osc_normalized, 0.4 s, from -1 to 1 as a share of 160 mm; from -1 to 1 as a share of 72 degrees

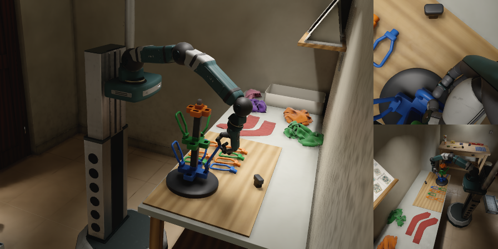R 586 -191 1062, -77 15 -62, 62 -4 -78, 0, tips 18 35 107, 19 55 108, 6 44 66. Base. Camera 906 -1514 1727, -31 87 -39, 93 36 7

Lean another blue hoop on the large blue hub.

[-0.014, 0.010, -0.026, 0.000, 0.000, -0.007, 1.00, 0.000, 0.000, 0.000, 0.000, 0.000, 0.000, 0.000, 0.000, 0.000, 0.000, 0.000, 0.000]
